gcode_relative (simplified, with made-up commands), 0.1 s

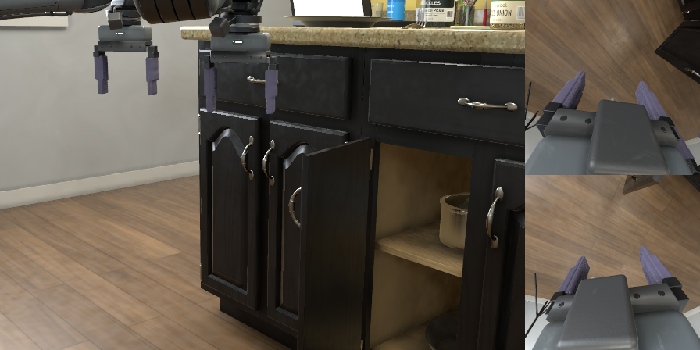R 250 -304 783, 0 0 -100, 0 -100 0, 94. L 390 -40 792, 0 0 -100, 0 -100 0, 94. Base. Camera -830 -540 919, 96 17 -23, 18 -98 1

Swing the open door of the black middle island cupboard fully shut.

M100 (base) 0.1 0.8 -0.1
